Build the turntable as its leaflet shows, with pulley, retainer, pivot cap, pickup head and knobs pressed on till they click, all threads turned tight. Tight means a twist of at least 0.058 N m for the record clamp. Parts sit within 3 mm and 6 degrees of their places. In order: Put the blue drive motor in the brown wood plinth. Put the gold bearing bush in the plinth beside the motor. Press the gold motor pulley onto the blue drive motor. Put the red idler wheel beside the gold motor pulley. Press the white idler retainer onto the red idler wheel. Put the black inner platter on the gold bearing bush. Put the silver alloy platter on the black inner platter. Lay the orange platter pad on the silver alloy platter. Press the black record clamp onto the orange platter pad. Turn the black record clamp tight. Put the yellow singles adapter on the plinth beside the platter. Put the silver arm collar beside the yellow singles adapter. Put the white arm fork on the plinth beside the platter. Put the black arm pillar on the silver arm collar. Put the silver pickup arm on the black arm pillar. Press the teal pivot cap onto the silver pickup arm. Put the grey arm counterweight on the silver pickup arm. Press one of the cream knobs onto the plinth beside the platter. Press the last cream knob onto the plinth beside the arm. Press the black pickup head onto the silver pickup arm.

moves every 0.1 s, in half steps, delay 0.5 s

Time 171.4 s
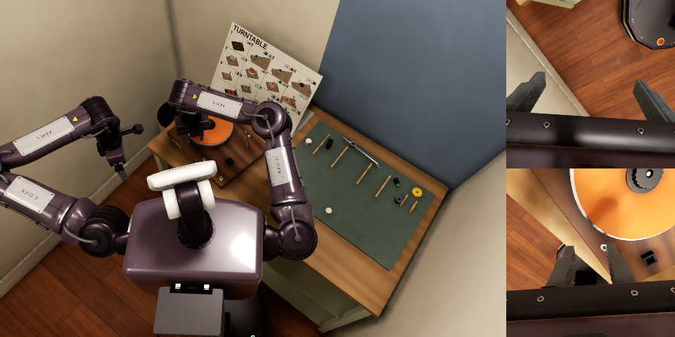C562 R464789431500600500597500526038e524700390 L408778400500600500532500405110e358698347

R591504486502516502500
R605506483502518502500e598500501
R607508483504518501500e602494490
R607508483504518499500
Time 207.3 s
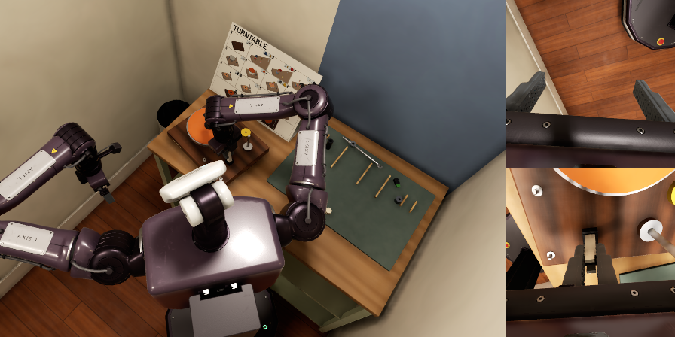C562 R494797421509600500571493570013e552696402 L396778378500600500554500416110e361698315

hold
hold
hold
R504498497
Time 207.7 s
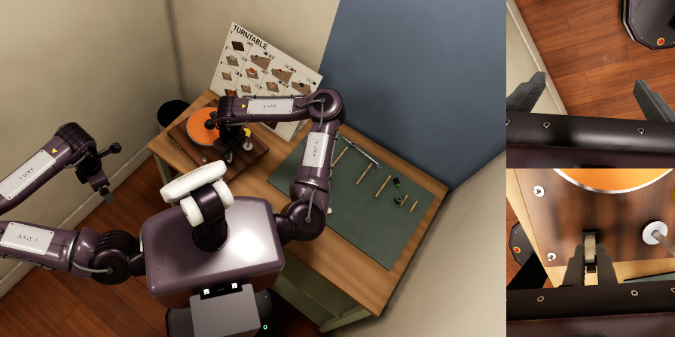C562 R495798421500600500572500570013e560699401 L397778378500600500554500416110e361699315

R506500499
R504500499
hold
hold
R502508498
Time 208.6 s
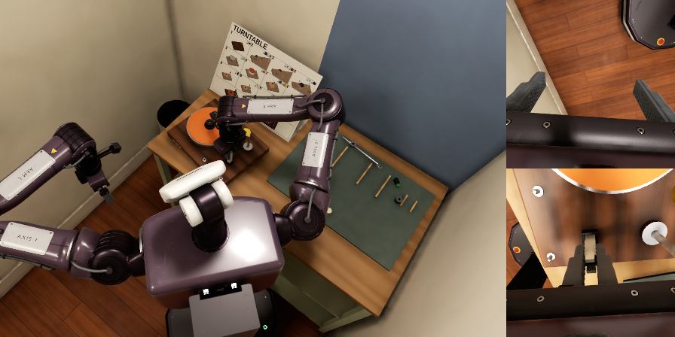C562 R495799421501600500572500570013e560699401 L396778378500600500554500416110e361699315

hold
R502502498500500500510
hold
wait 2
R502494498500500502513
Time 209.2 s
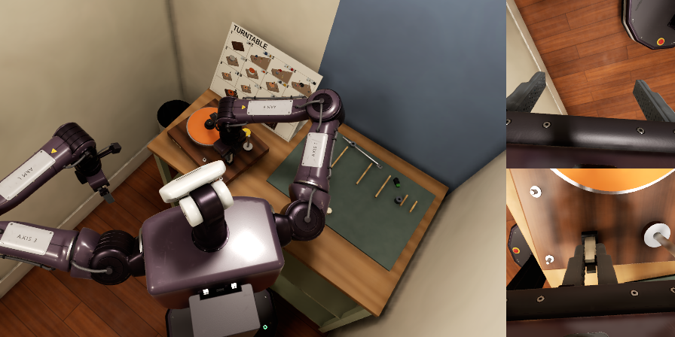C562 R495801421501600500572499570013e559700401 L396778378500600500554500416110e361699315

R504468497
R508442500500498500500
R530430506500488500500
R553432512500478500500
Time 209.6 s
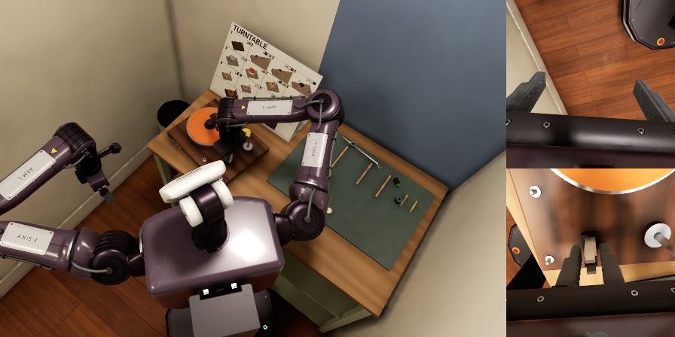C562 R495801421501600500572500570023e559700401 L396778378500600500554500416110e361699315

R575452518500470500500e553470469
R588476521500466500500
R590496523500464500500
R590508523500464498500
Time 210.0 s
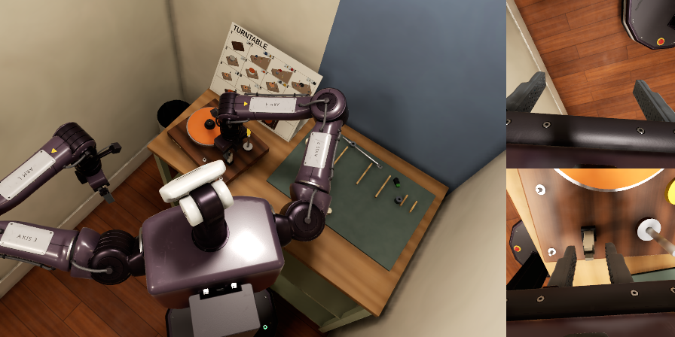C562 R497793422500600500570500571036e561697400 L396778378500600500554500416110e361699315

R590516523500462498500
R590520523500462500500e542508475
R590520523502464500500e536508477
R590520523502464500500
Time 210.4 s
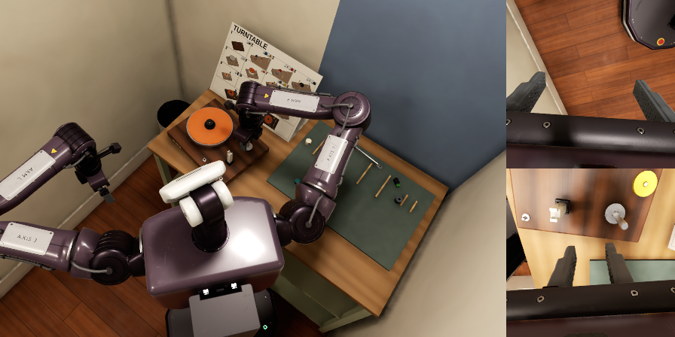C562 R513784426500600500552500585036e574691393 L396778378500600500554500416110e361699315

R588520521500462500500e539528478
R588520521500462500500
R590520521500464498500e529528482
R590520523502464498500e524528485
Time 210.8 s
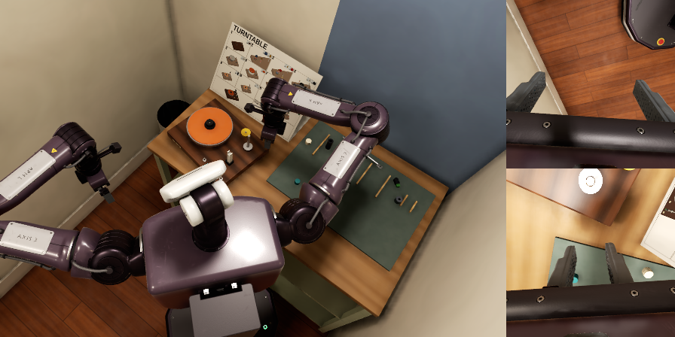C562 R533788431500600500526500597036e585694387 L396778378500600500554500416110e361699315

R588520521502462500500e520522486
R588520521500462500500e516522489
R588520521500462500500e509524496
R586520522502464500500e506522499
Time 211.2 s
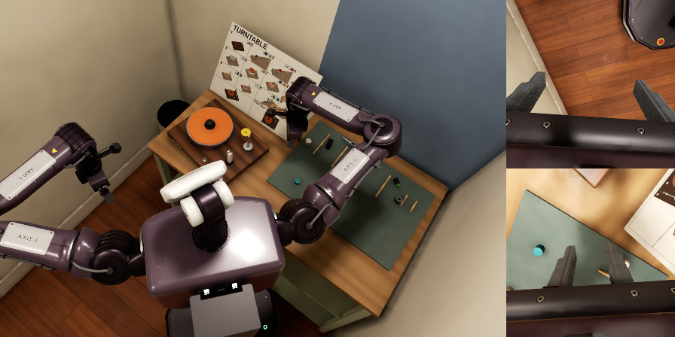C562 R552793437499600500498500600036e594698381 L397778378500600500554500416110e361699315

R584518522502464500500e502518502
R579516519502466498500e497514507
R562516514502474498500e494516511
R538514509500482500500e494516511
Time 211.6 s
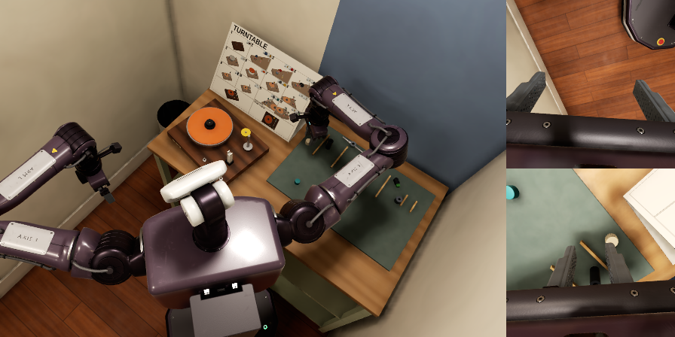C562 R572798442499600500471500596036e599704377 L397778378500600500554500416110e361699315

R519508502500490500500e495506507
hold
hold
hold
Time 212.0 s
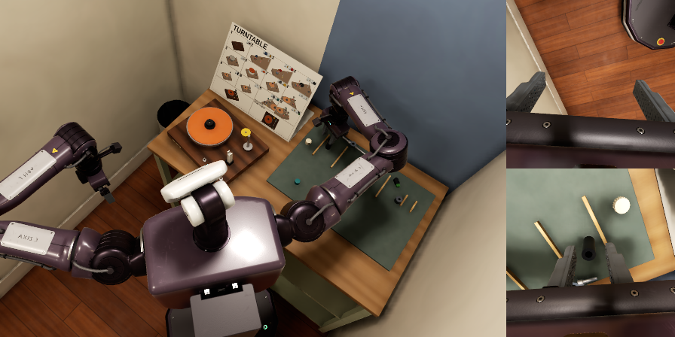C562 R590802447500600500447500585036e601708377 L397778378500600500554500416110e361699315

R500498498
hold
R500510498
R500530498
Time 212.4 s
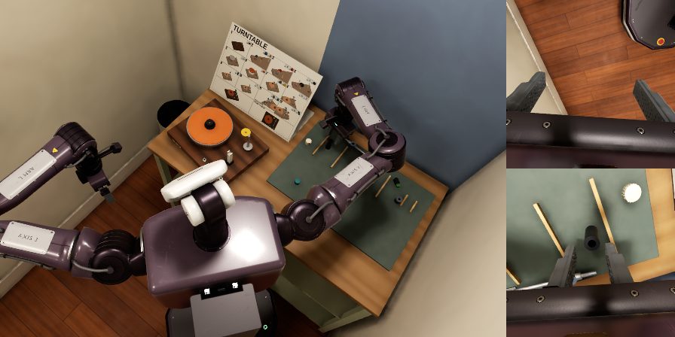C562 R594804448499600500442500581036e600710378 L397778378500600500554500416110e361698315

R500542498500500498500
R500542498e494524511
R500530498
R499512496
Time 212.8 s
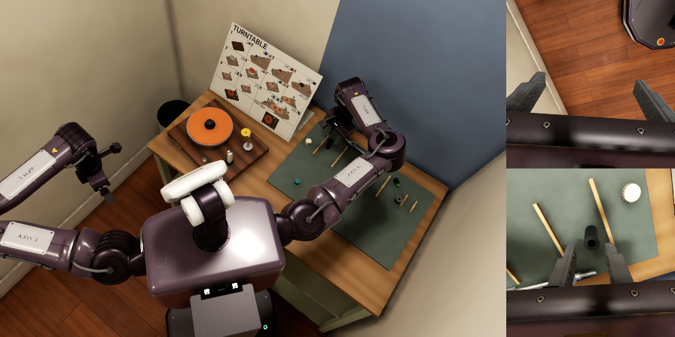C562 R594804448500600500442500582036e600710378 L397778378500600500554500416110e361698315

hold
hold
R500498498500500500475
hold
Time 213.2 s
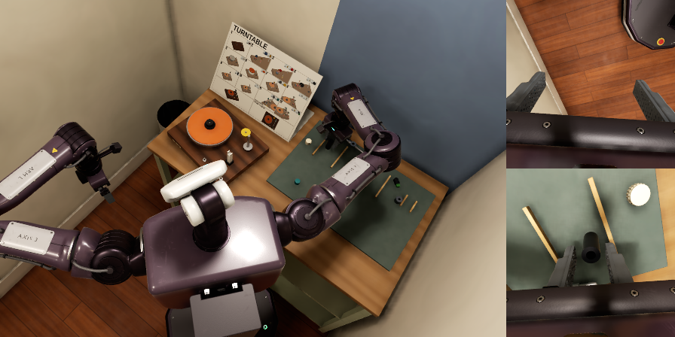C562 R594813448500600499442501582036e599713380 L397778378500600500554500416110e361698315

hold
hold
R499498496
hold
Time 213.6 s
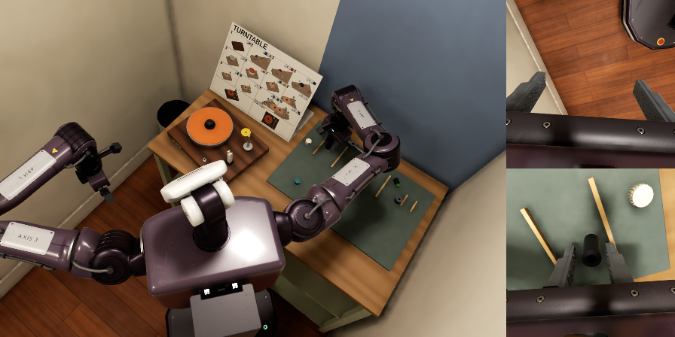C562 R594814448500600500442501582036e599715380 L397778378500600500554500416110e361699315

hold
hold
hold
hold
R495498497
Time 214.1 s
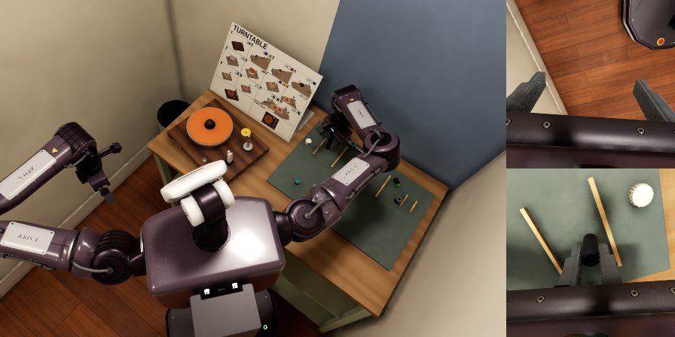C562 R594814448500600500442501582019e599715380 L397778378500600500554500416110e361699315

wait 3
R491470496
R478442494502496500500
R449438492502488500500
R422446487500482500500
R404454486498478500500
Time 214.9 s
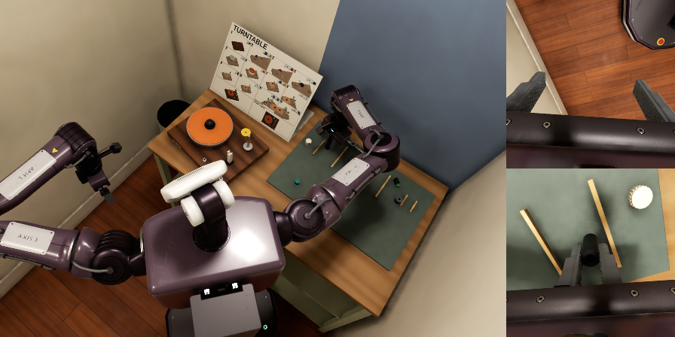C562 R593814448500600499442501582019e599715380 L397778378500600500554500416110e361699315

R399458485498476500500
R401460485500478500500e478476521
R401460485500478500500
R401460485500478502500e467470527
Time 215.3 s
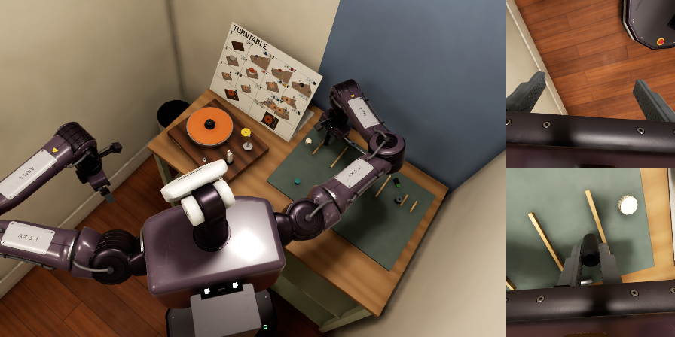C562 R588805447500600501439500579019e601712378 L397778378500600500554500416110e361699315

R401460483500478502500e457464531
R401460485500476500500e453464532
R401460485500476500500e445458531
R403460484498478500500e441458530
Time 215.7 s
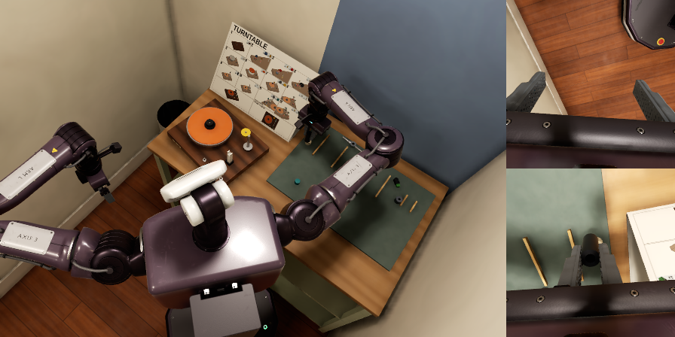C562 R566796444501600500426500567019e598708380 L397778378500600500554500416110e361698315

R403460484498478500500e436456527
R406462486500478502500e433456523
R414466486500480502500e438466518
R433472489500484500500
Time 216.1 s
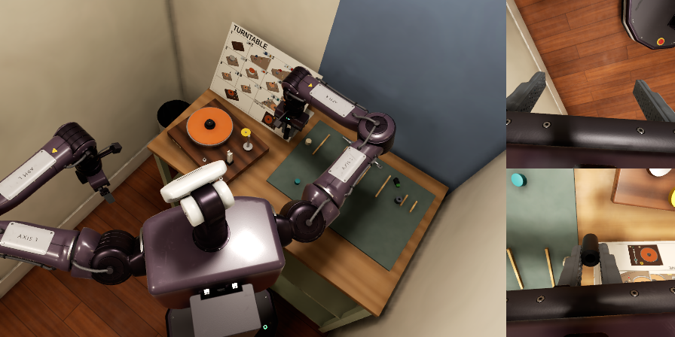C562 R544787442501600501415500553019e590700386 L397778378500600500554500416110e361699315

R455480490500488500500
R479488496
hold
hold
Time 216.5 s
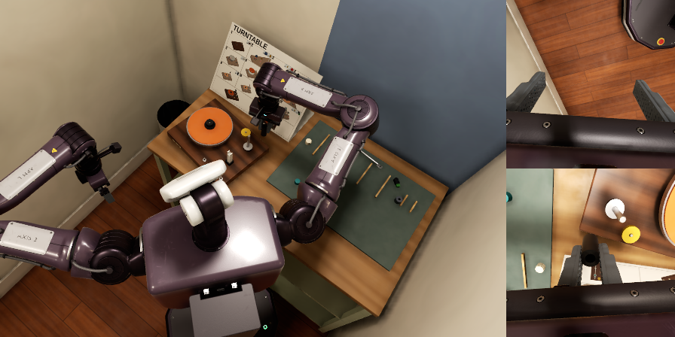C562 R523779439501600500408501538019e577691391 L396778378500600500554500416110e361698315

R504500497
hold
hold
hold
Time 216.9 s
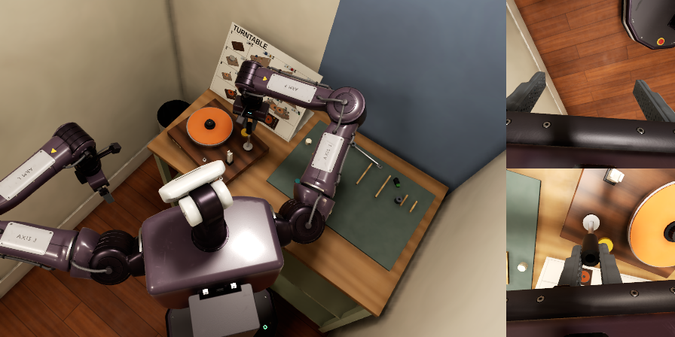C562 R512774437501600500405501530019e569687393 L396778378500600500554500416110e361699315

hold
hold
R503514504
R505528507
R505532505
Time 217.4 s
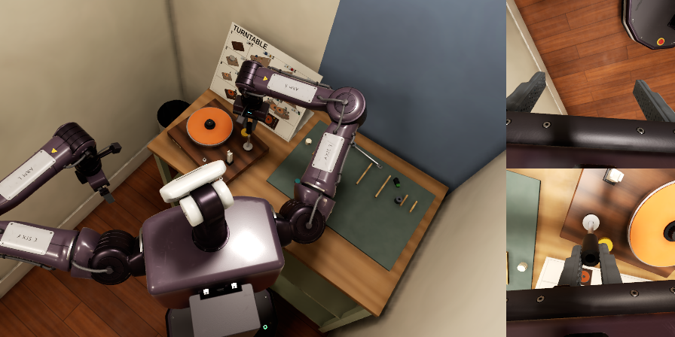C562 R512774437500600500405500530019e569687393 L396778378500600500554500416110e361699315

R504528501500500502500
R502522500
R501516496
R501510496
R502508498
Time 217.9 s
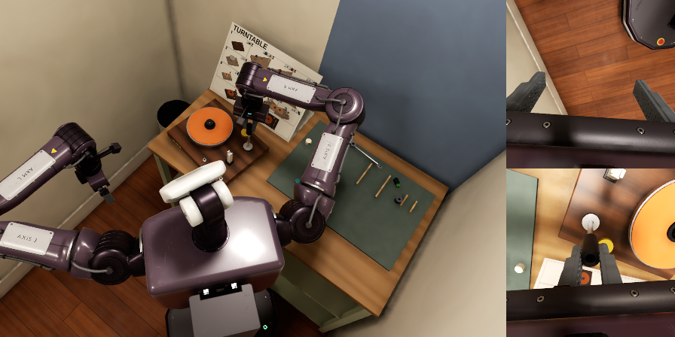C562 R512778438501600500405501530019e569689394 L396778378500600500554500416110e361699315

R502506500
hold
hold
hold
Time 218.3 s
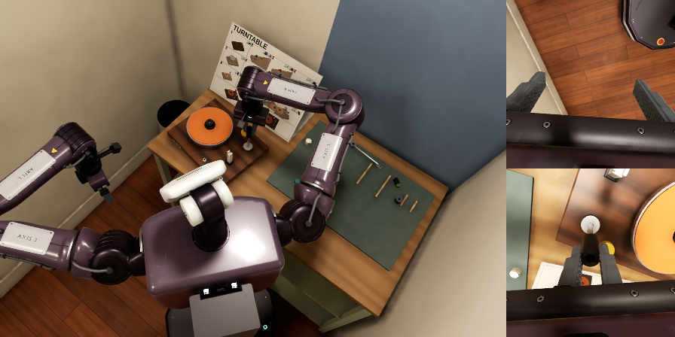C562 R512783439500600500405500530019e569691395 L397778378500600500554500416110e361699315

hold
hold
R504498497
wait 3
R502520498
R502540498
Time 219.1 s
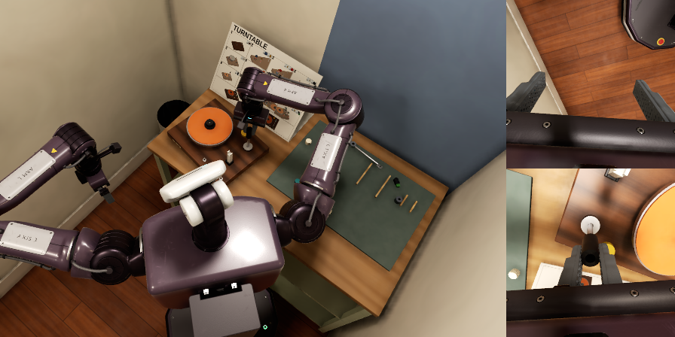C562 R512784439500600500405500530019e569692396 L396778378500600500554500416110e361699315

R502548500
R502546500
R504544497
R502540498
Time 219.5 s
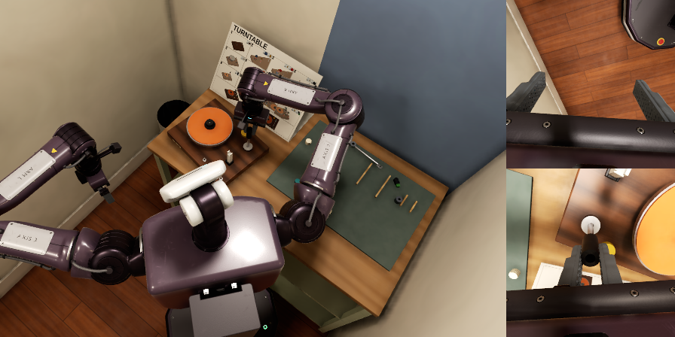C562 R513785439500600500405500530019e570692396 L396778378500600500554500416110e361699315

R504532497e487512509
R502522500
hold
hold
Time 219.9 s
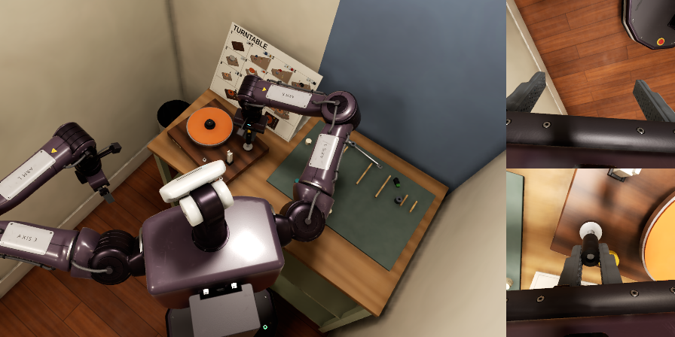C562 R513795439500600500405500530019e569697398 L396778378500600500554500416110e361699315

hold
R504500497500500500512
hold
hold
